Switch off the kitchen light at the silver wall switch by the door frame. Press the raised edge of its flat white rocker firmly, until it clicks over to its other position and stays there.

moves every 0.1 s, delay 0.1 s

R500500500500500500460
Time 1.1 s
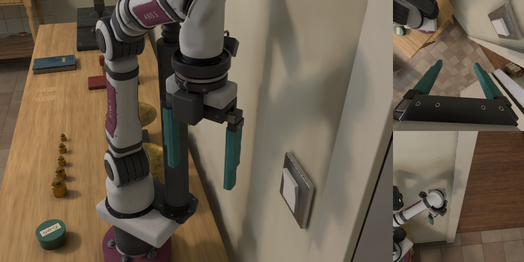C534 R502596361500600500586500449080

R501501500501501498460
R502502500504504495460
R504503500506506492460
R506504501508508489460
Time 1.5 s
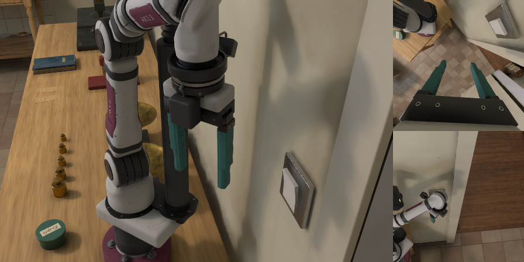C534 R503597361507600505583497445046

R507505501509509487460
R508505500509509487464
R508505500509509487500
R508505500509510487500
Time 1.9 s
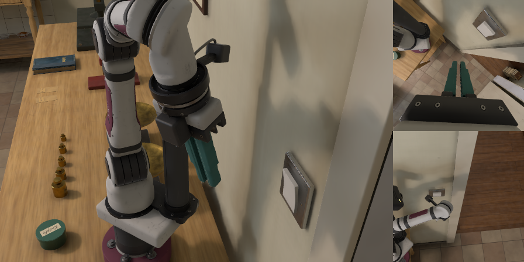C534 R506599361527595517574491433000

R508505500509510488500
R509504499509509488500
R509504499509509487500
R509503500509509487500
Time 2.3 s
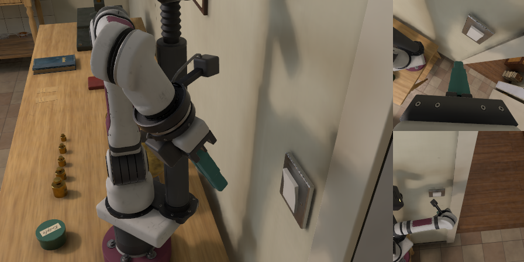C534 R510601361547585524561489422000

R509502500509509487500
R510502500509509487500
R510502500509509488500
R510501500509509488500
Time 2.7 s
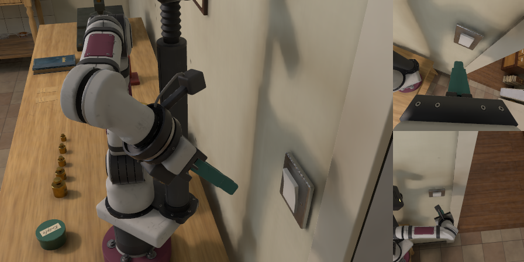C534 R514602361565570528548490413000

R510500501510509487500
R509500501510509487500
R508499500508509488500
R507498500507508490500
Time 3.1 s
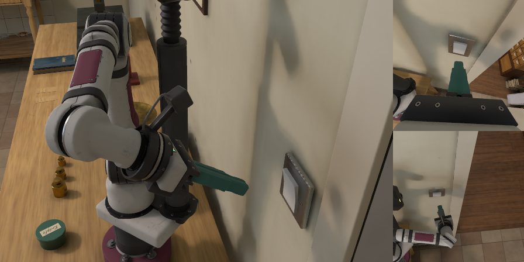C534 R519602361581552526534496406000

R506498500506506492500
R504499500505505494500
R503499501503503496500
hold
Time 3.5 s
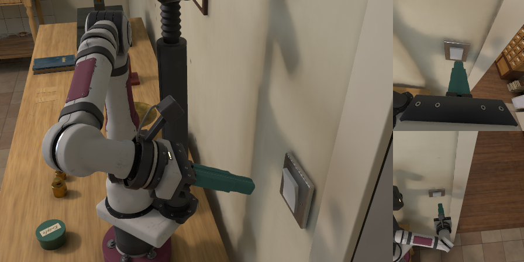C534 R521601362587542524526500403000

hold
R502501500
R510505504
R520509508
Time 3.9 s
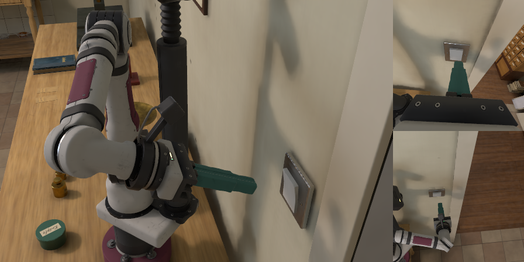C534 R523602362587542524526500404000

R527511511
R529511511
R523506508
R516502505
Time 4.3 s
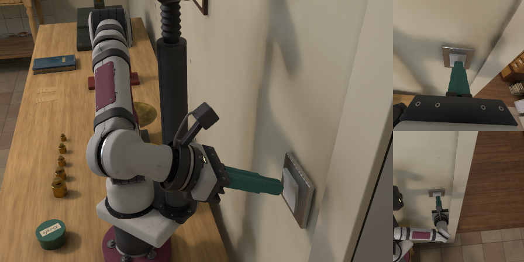C534 R534606367587542524526500404000

R511500503
R508500502
hold
hold
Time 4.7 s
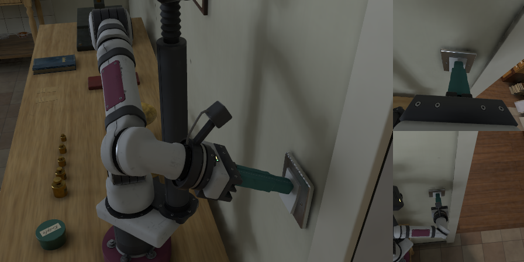C534 R536606367587543524526500403000

R499499500
R490498498
R476495494
R466491491500500500540
R462488490500500500540
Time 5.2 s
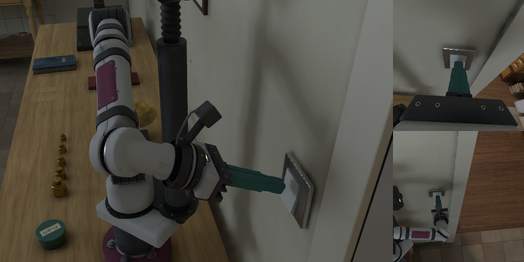C534 R529605365587542524526500403000

R462487490500500500540
R467488492500500500540
R474489494501499500540
R482492495501499501540
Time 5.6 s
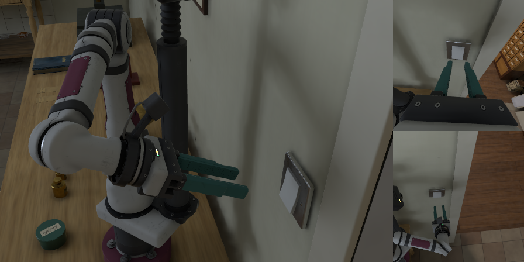C534 R514599361588542523526500403045

R489495497500500500528
R494497498500500500500
hold
hold
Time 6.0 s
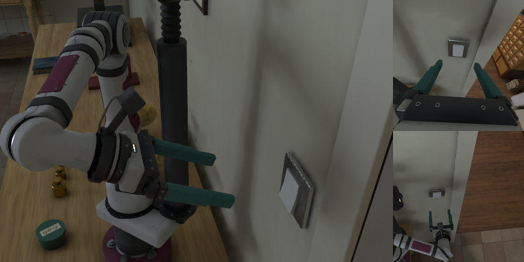C534 R509597360587542524526500404080

hold
hold
hold
hold
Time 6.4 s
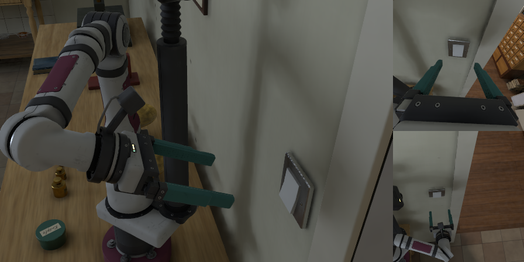C534 R509597360587542524526500404080

hold
hold
hold
hold
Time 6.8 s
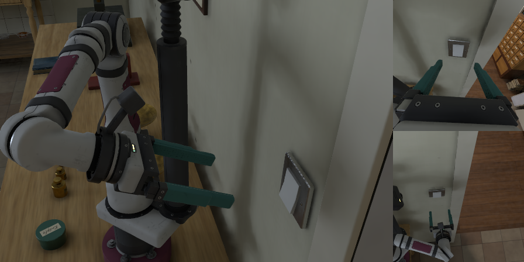C534 R509597360587542524526500404080

hold
hold
hold
hold
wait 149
done
